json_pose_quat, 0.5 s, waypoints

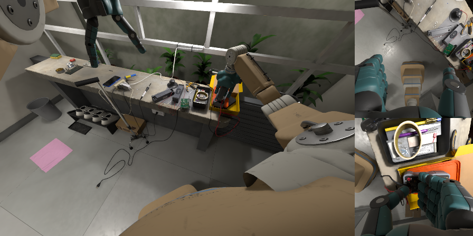R 535 -563 121, 5 -7 -100, 59 -80 9, 22, tips 0 -26 180, 43 22 184, 14 22 184, -14 22 184, -43 22 184. L 660 -33 434, 1 0 -100, 0 -100 0, 156, tips 0 97 180, 43 -93 183, 14 -93 183, -14 -93 183, -43 -93 183. Camera 101 -38 635, 57 -26 -78, -42 -91 0
{"right": {"position": [0.535, -0.563, 0.121], "rotation": [0.043, 0.949, 0.312, 0.011], "gripper": 0.022, "thumb": [0.000, -0.026, 0.180], "index": [0.043, 0.022, 0.184], "middle": [0.014, 0.022, 0.184], "ring": [-0.014, 0.022, 0.184], "little": [-0.043, 0.022, 0.184]}, "left": {"position": [0.660, -0.033, 0.434], "rotation": [0.001, 1.000, 0.001, 0.004], "gripper": 0.156, "thumb": [0.000, 0.097, 0.180], "index": [0.043, -0.093, 0.183], "middle": [0.014, -0.093, 0.183], "ring": [-0.014, -0.093, 0.183], "little": [-0.043, -0.093, 0.183]}}

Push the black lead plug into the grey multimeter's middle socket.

{"right": {"position": [0.532, -0.561, 0.119], "thumb": [0.000, -0.025, 0.180]}, "left": {"position": [0.661, -0.033, 0.434], "rotation": [-0.001, 1.000, 0.001, -0.001]}}
